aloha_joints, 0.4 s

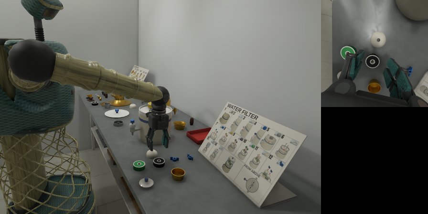R joints 126 62 41 110 -80 -70 -67, 674 -418 96, 0 0 -100, 96 27 0, 63. Torso joints 549. Base. Camera 567 -1281 557, 12 94 -31, 99 -12 4
[2.202, 1.089, 0.709, 1.918, -1.394, -1.214, -1.170, 0.56, 0.549, 0.000, 0.000, 0.000]

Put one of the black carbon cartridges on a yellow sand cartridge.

[2.178, 1.086, 0.698, 1.915, -1.411, -1.183, -1.176, 0.56, 0.550, 0.000, 0.000, 0.000]
